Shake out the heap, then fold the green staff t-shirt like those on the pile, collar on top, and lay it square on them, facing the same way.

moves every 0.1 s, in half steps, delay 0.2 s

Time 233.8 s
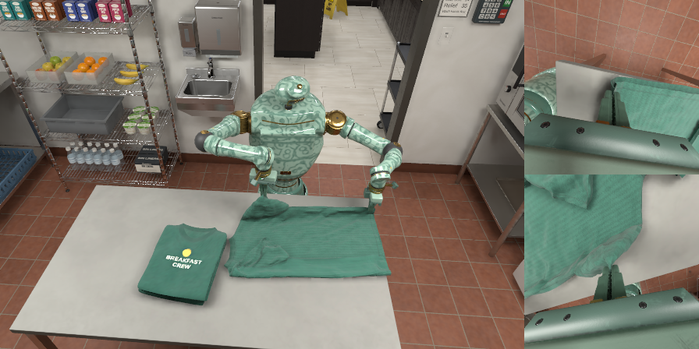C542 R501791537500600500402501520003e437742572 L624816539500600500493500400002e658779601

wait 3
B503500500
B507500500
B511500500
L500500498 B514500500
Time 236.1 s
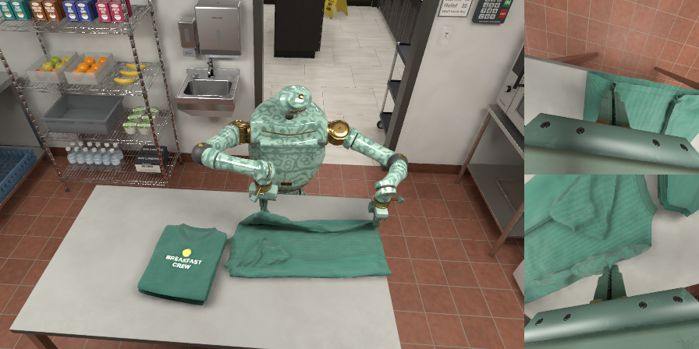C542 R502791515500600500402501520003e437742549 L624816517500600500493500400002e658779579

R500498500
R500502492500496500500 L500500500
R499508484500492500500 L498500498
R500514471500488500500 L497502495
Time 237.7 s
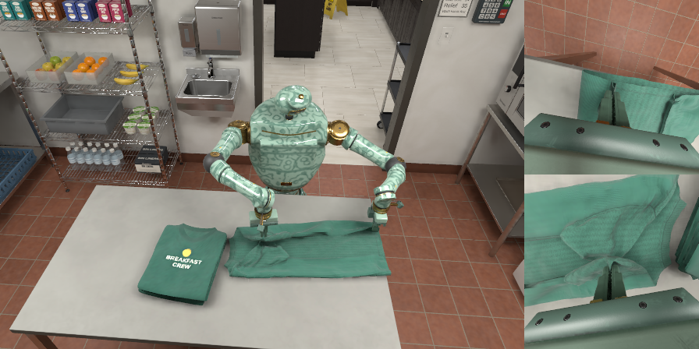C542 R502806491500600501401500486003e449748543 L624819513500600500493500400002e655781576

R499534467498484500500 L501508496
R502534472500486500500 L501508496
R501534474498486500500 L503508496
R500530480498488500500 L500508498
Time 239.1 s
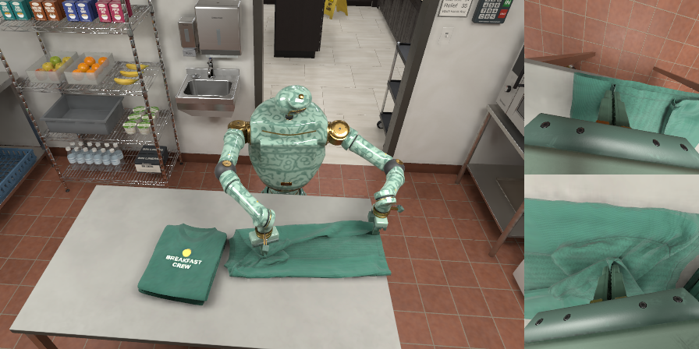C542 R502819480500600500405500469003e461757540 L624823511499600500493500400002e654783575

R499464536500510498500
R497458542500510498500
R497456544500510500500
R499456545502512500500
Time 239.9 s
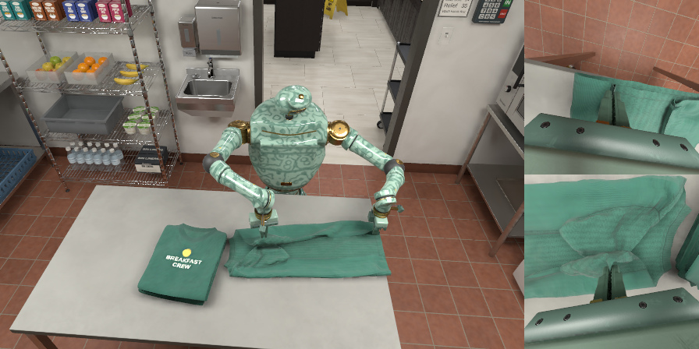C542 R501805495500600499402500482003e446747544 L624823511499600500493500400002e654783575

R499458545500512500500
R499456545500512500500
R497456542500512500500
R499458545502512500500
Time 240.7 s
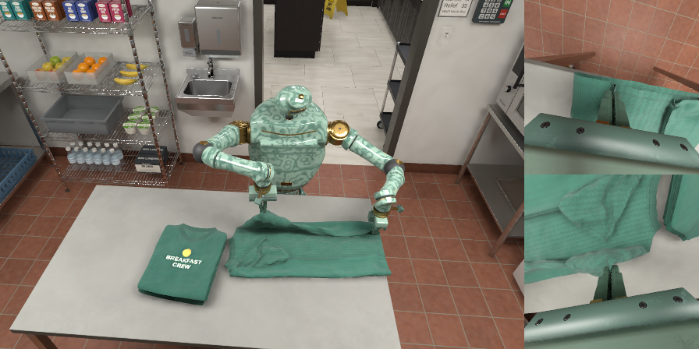C542 R501788514500600500400500499003e437738550 L624823511499600500493500400002e654783575

R498506557502512500500
R500512551502510498500
R500514539502508498500
R501510527500506500500
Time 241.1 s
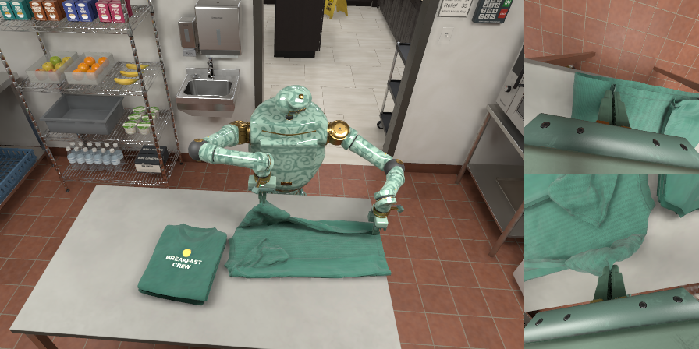C542 R500787525500600499400500508003e433739552 L624823511499600500493500400002e654783575

hold
hold
hold
hold
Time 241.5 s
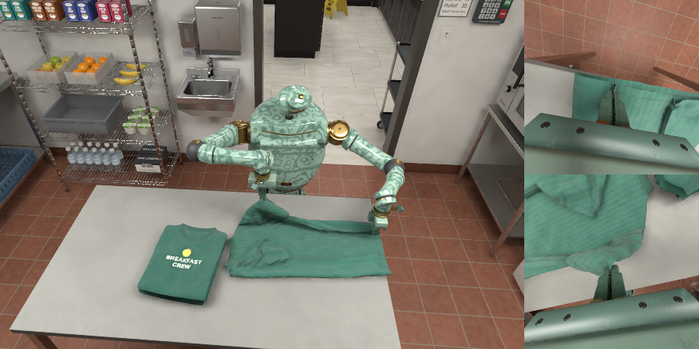C542 R500790530500600499401500512003e431741553 L624823511499600500493500400002e654783575

hold
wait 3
R500504492500498500500
R500510482500494500500
R500516469500492500500
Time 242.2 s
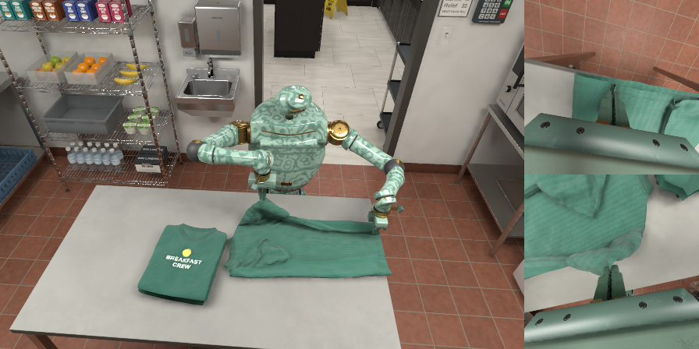C542 R500790530500600500401500512003e431740553 L624823511499600500493500400002e654783575

R500520459500490500500
R501524457500490500500
R501526457498488500500
R501526457498488500500
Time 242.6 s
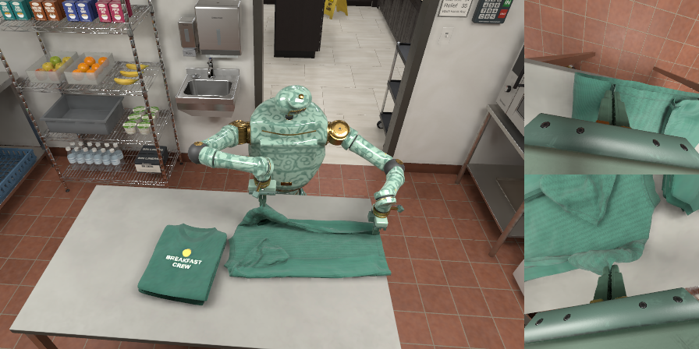C542 R500794522500600501400500504003e434743551 L624823511500600500493500400002e654783575

R500528459500488500500
R500528461502488500500
R500530461504488499500
R501532464505488497500
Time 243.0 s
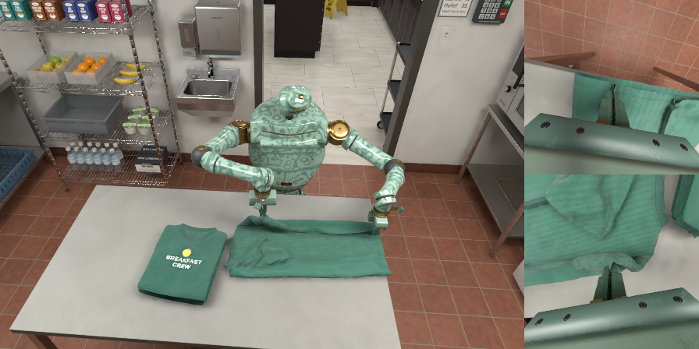C542 R500800513500600501400500495003e437745548 L624823511500600500493500400002e654783575

R501532464507488497500
R501532465506486499500
R501532465506486499500
R501532465506486499500
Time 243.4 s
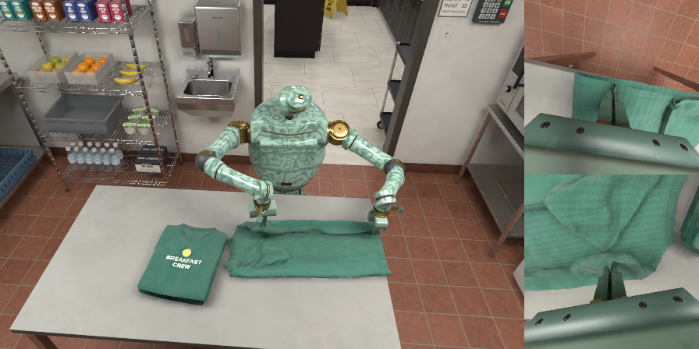C542 R501808505501600507401502486003e443749545 L624823511500600500493500400002e654783575

R501534467507486497500
R501534467507486497500
R501534467509486498500
R501526474507488497500
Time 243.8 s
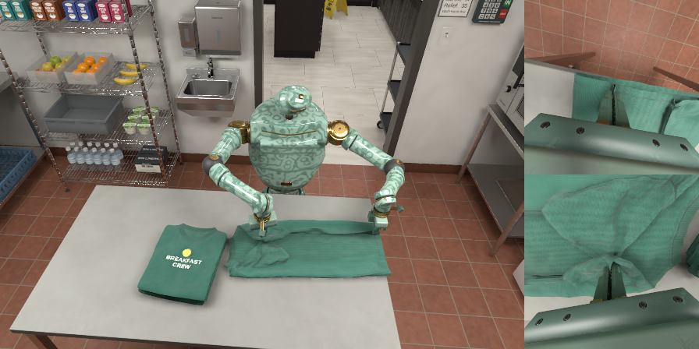C542 R501815497501599513403504476003e450753542 L624823511500600500493500400002e654783575

R502518482504490499500
R500508492
hold
hold
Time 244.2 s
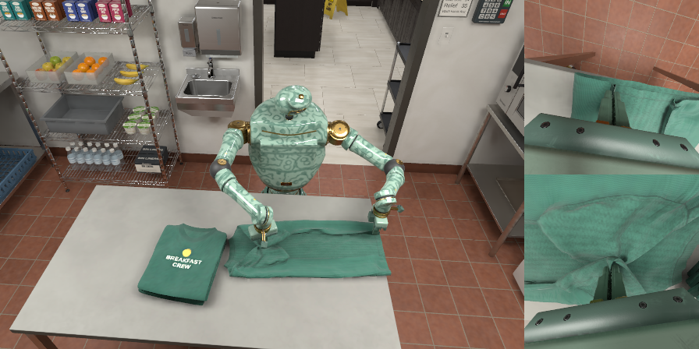C542 R501819493501599517405506469003e456756540 L624823511500600500493500400002e654783575

hold
R496498499
R491498496 L500500500
R486498491 L500500498
R484498490 L503500496
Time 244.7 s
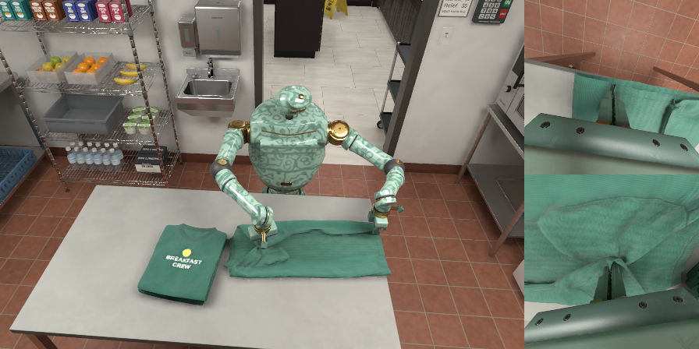C542 R500819492501599517405506469003e456756540 L624823511499600500493500400002e654783575

R484498490 L503500496
R482496490 L503500496
R486496491 L502500498
R489498494
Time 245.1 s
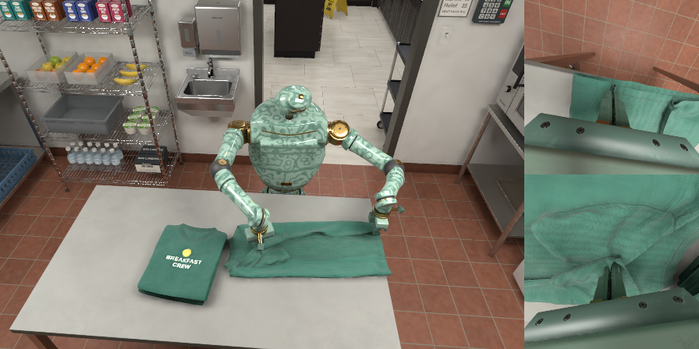C542 R497819490501599517405506469003e456756540 L625823510499600500493500400002e653784574

R495500497
L500498500
hold
hold
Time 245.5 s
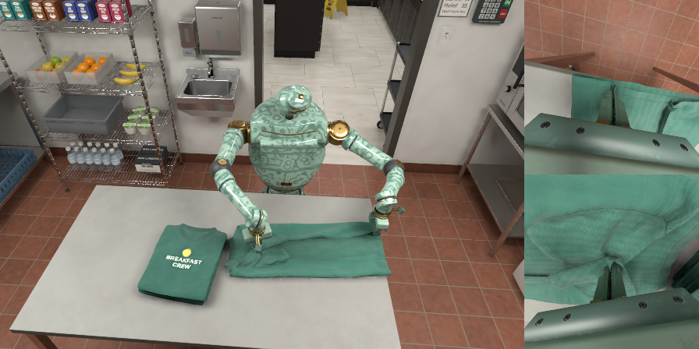C542 R495819489501599517405506469003e456756540 L625823509499600500493500400002e653784574

hold
hold
hold
R500498502500500498525 L500500502500500500526
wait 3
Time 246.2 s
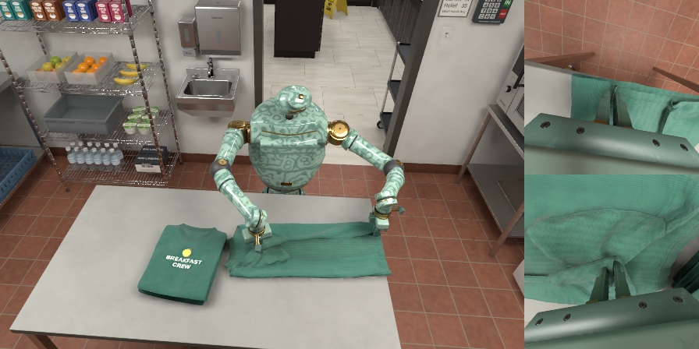C542 R495819489502598517405507470028e456756541 L625824509499600500493500400028e653784574

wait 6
R500492488500500500503 L500488498
R501482476500500500507 L499478494498500500505
R502468472498502502500 L499466485498496500500
R503456474496504501503 L500458482500490498504
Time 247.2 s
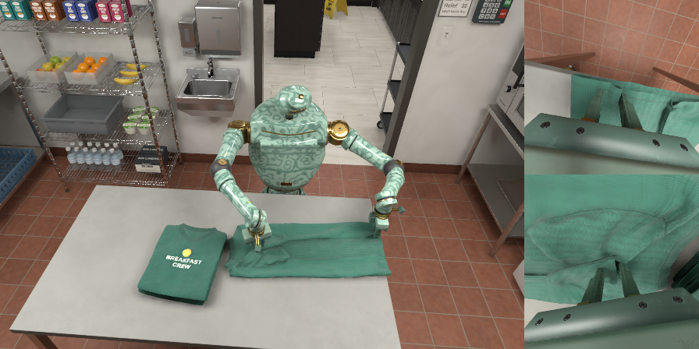C542 R495818488502598517405507469029e457756540 L625823509499600500493500400028e653783574

R510448490491510502500 L499454477500480500500
R521448506489514502503 L497456475500472500503
R530448521487514501500 L497460475500468500500
R537450526487514501503 L497466475500468500504
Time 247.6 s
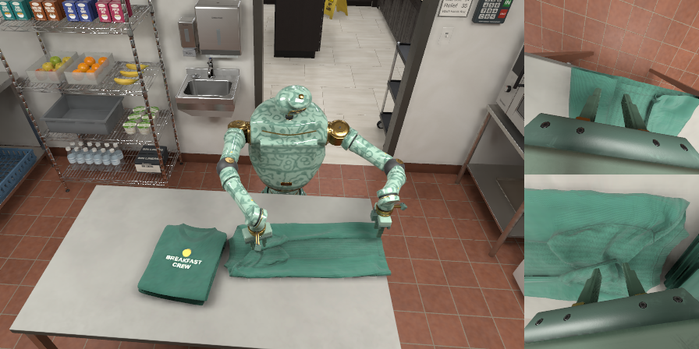C542 R497809483501599513403505474041e461750540 L625814504500600500504500400040e651777569

R541456531487516503500 L499470475500468500500
R542464533489516504500 L499472473498468500500
R542474535492514500500 L498474471498466500500
R541484537496514499503 L496476471500466500503
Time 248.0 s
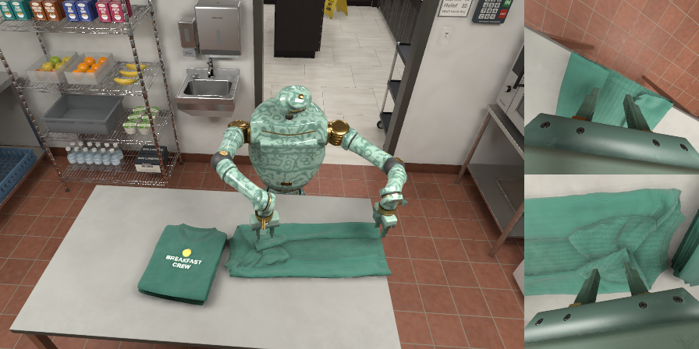C542 R504800488501600504401501483044e457745542 L624807500500600501524501403044e649773565

R539488539498512500500 L496478469500466500500
R540490541500512500500 L498480469498466500500
R542492543500512500500 L498482469498468498500
R544492546500510500500 L496484469498468500500
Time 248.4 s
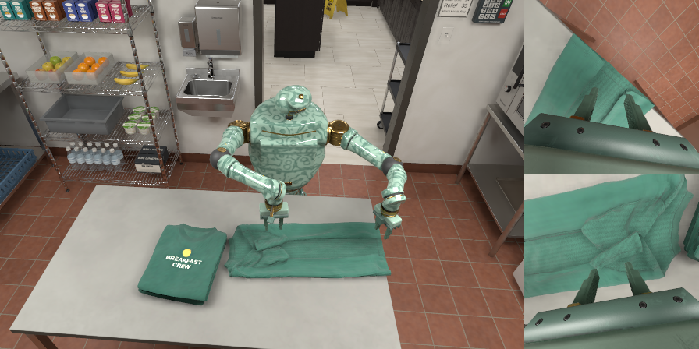C542 R514796497500600500400500494047e457742542 L624802492500600501550501414047e643767558

R543494548502510500500 L497486467498466500500
R543496550502510500503 L499488467498466500503
R534498542500510500500 L499492473500474500500
R524498532 L498494481500482500500
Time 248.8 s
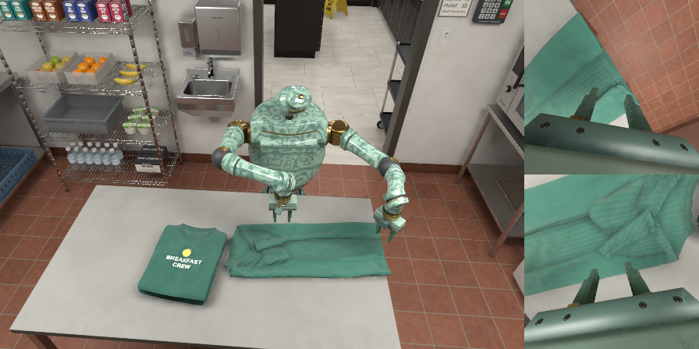C542 R522795505500600500400500502047e459741542 L623799486500600500568500427047e638764554

R513498517500502498500
R505498507 L498498498498498498500
hold
hold
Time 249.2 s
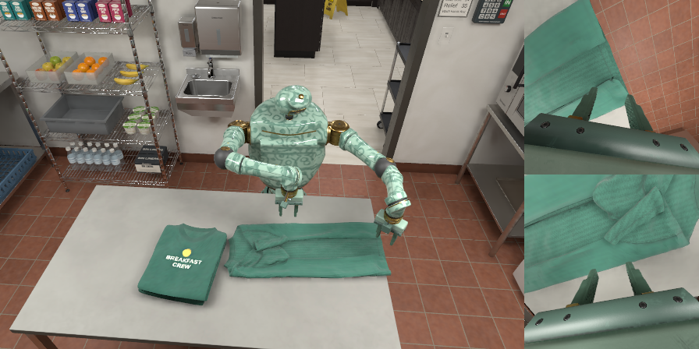C542 R528795512500600499400500506050e461741542 L623798482500600501578501437050e633762551

hold
hold
B500502499
B501510497
B502521494
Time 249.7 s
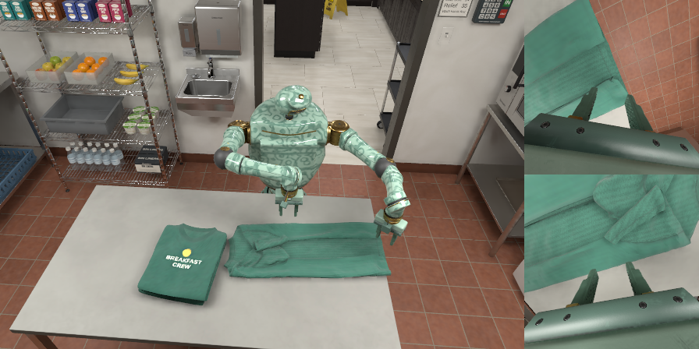C542 R528795512500600500400500506050e461741542 L623798481500600500578500437050e633762551

B502531491
B503541489
B504549486
B504554484
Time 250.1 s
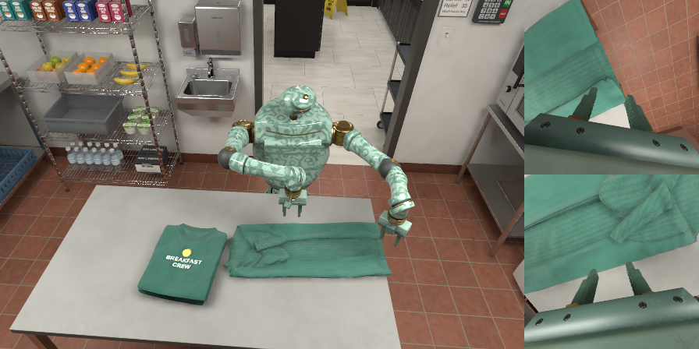C542 R535795511501600500400501508050e471742543 L630799479501600500576500435050e643762547

B505558483
B505561482
B505560482
B505558483
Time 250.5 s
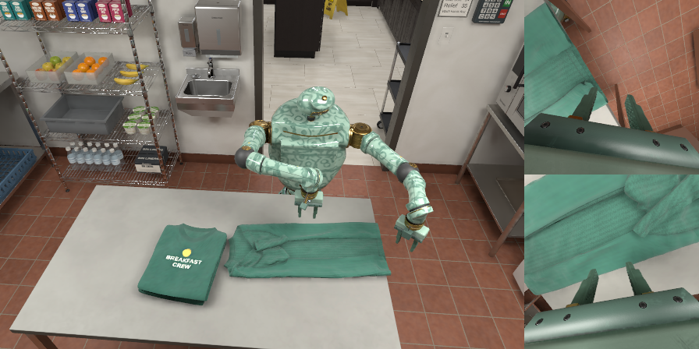C542 R552795509500600500401501513050e490741544 L645798472501600500573500432050e663762539

B505554484
B504548486
B503539489
B502530492
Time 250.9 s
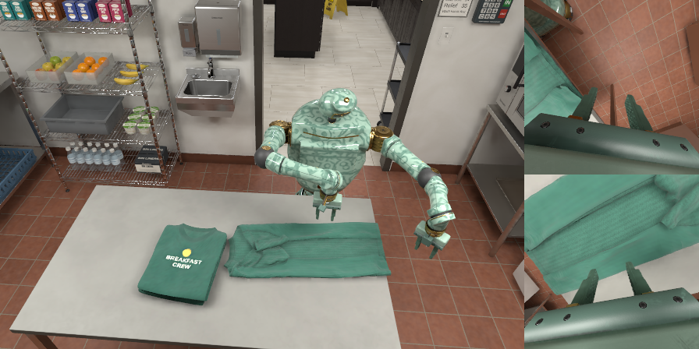C542 R568795506500600500402500517050e505741544 L659798465500600500570500429050e677762533

B501520494
hold
hold
hold
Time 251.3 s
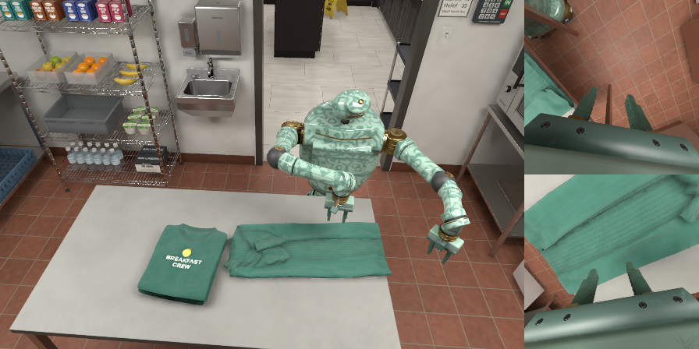C542 R578795504500600500402500520050e516741543 L668799461500600500568500427050e687762528

L500498502
hold
hold
hold
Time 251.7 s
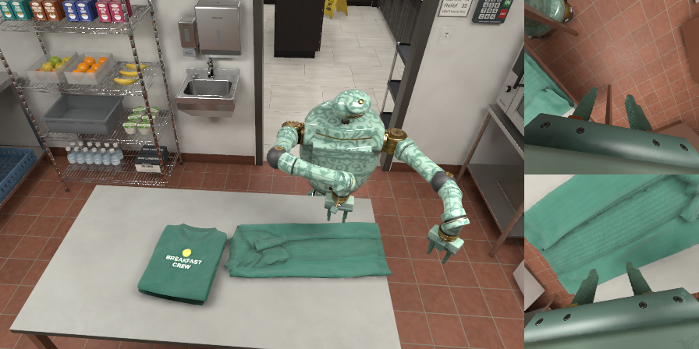C542 R578795504500600500402500520050e516741543 L668798461500600500568500427050e688762528

R509498506 L493498503500508500500
R522498511 L487498503500516500500
R536500516 L479500504500524500500
R545500518500498500500 L473500504500530500500
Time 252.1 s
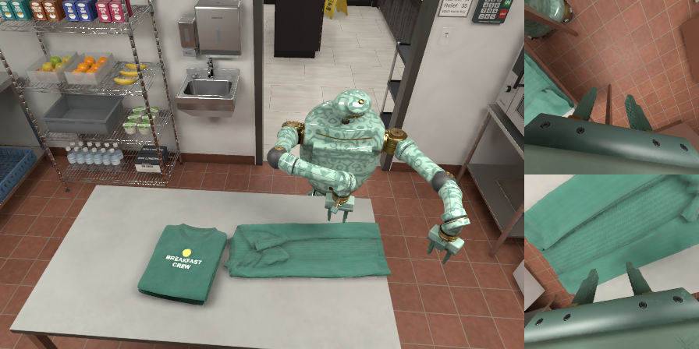C542 R579795504500600500402500520050e517741543 L667798461500600500565500424050e687762528

R547500518 L471500504500534500500
R547500520500498500500 L471500504500536500500
R545502520 L471500504500536500500
R545502520 L471500504500534500500
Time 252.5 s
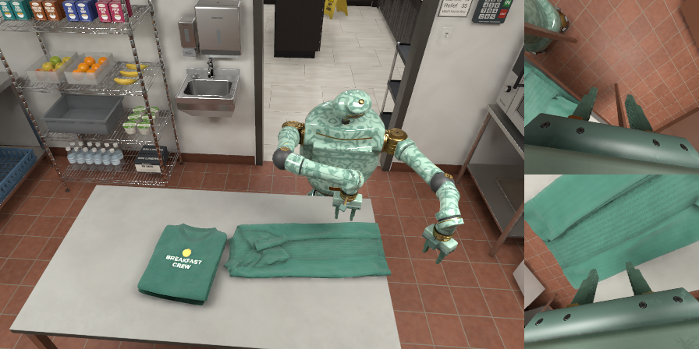C542 R588795508500600500402500519050e524741542 L662799461500600500547500412050e685764527

R543502517500498500500 L473500504500534500500
R541504517500498500503 L473502504500534500503
R539504516 L474502505500536500500
R539504516 L474502505502536500500
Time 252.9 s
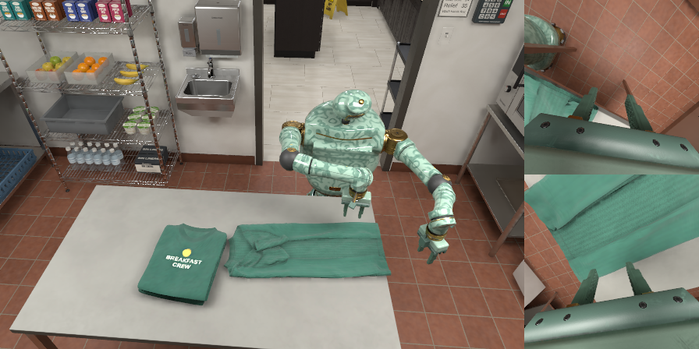C542 R597795512500600500402500518052e532742541 L655799462500600500522500403050e683765526

R538504516500498500500 L473502504502534500500
R536504516 L473502503500534500500
R534506515 L477502503500534500500
R532506513500498498500 L477502503500534500500
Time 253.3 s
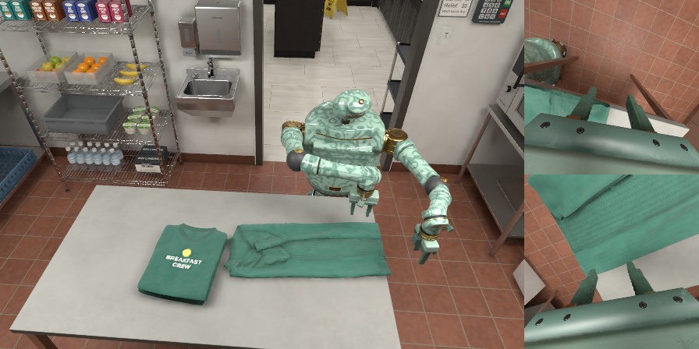C542 R606797515500600500401500517053e538743540 L650800463500600500497500400053e679767525

R530506512 L475504503500534500500
R528506512500498500500 L475504503500536500500
R528506512 L477504503500536500500
R526506512 L479504504500534500500e490502498
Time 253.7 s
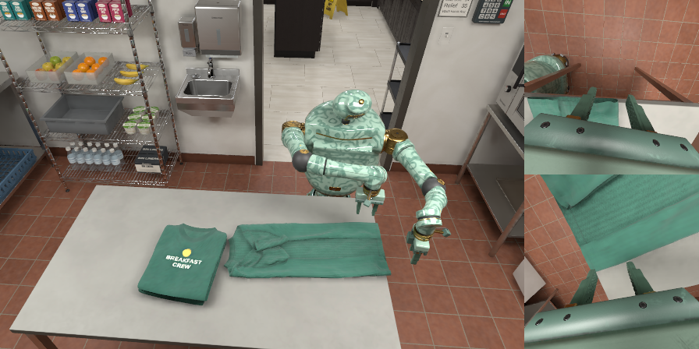C542 R612798517500600500401500516053e542744540 L645801463500600500474500403053e677768524

R522508511 L479504502500534500500
R521508508500498500500 L479504502500534500500
R519508508 L479504502500534500500
R517508508 L479504502500534500500
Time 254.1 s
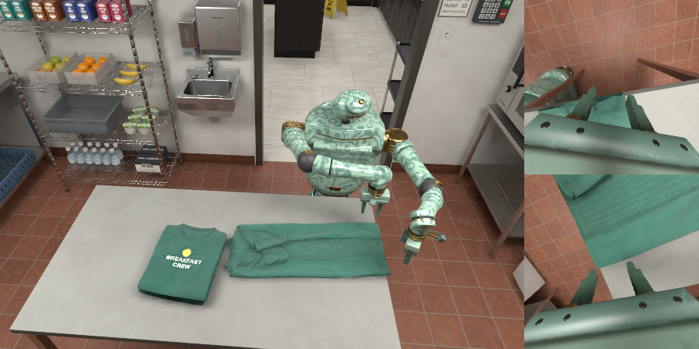C542 R617800519500600500401500516053e548744541 L641802463500600500450500413053e674769523

R515508507500498500500 L479506502500536500500
R511508504 L481506502500534500500
R512510502 L481506502500534500500
R511514504 L481510502500534500500e492502498
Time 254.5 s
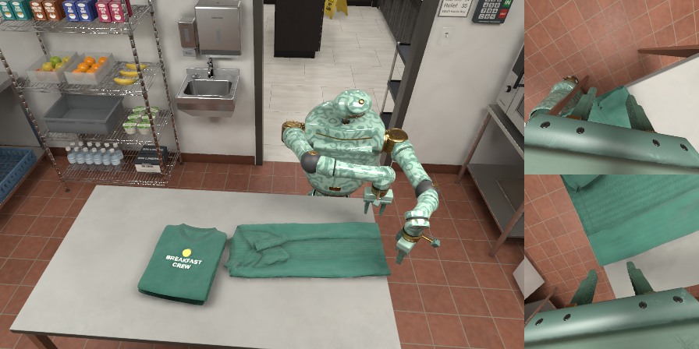C542 R621802521500600500401500514053e551746541 L636803463500600500430500429053e671771523

R511516504 L484512501500534500500e492502498
R509516504 L485514501500534500500
R509518504 L484516501500534500500
R509520504 L484518501500536500500
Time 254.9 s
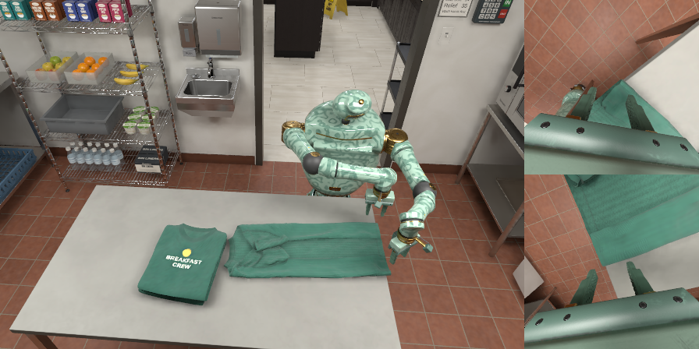C542 R623805521500600500401500514053e554748541 L633805463500600500414500449053e669772523

R507522504 L484520501500536500500
R507524504 L484522501500534500500
R505526503 L484524501500534500500
R505526503 L485524501500534500500
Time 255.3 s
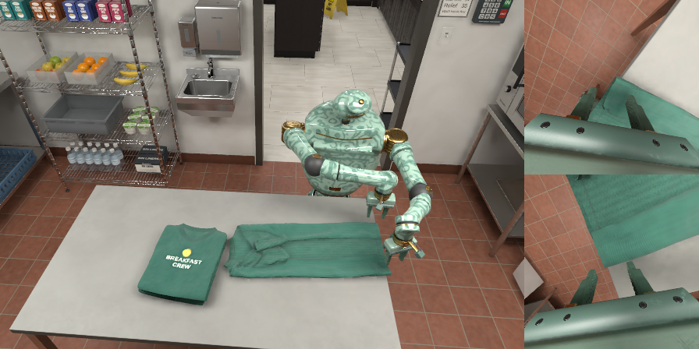C542 R625809522500600500401500514053e555750541 L629809463500600500404500473053e665775523

R504526503 L487526501500536500500
R504526501 L488524500500534500500
R502522502 L490520500500526500500
R500514502 L492512500500520500500
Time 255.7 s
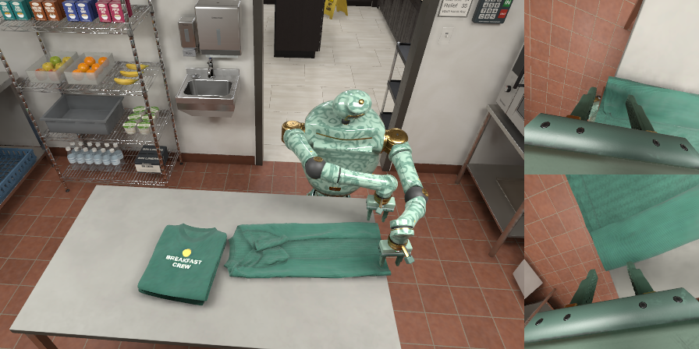C542 R626815522500600500401500514053e557755541 L626816463500600500400500502053e661780523

R500506502 L498506502
L500502502
hold
hold
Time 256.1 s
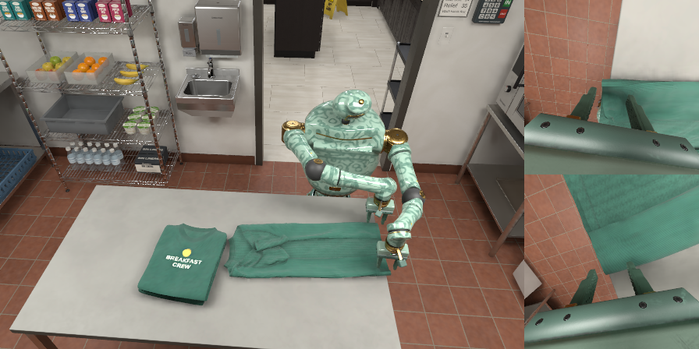C542 R626818522500600500401500514053e557756541 L624818463500600500401500514053e660781523

hold
R500504500500500500503 L500504500500500500503
R500510500500500500505 L500510500500500500504
R502518502 L500516500
R502520502 L500520500
